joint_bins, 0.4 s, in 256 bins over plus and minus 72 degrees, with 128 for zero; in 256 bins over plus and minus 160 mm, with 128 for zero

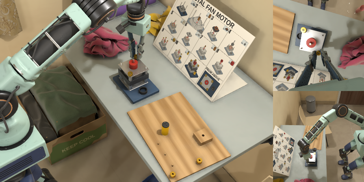R joints 11 55 42 79 -39 61 -167, 607 141 121, 1 0 -100, -42 91 0, 18. Torso joints 410. Base. Camera -60 -761 1092, 41 55 -73, 80 -59 0

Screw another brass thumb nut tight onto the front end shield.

125 126 123 128 132 126 148 1 128 128 128 128
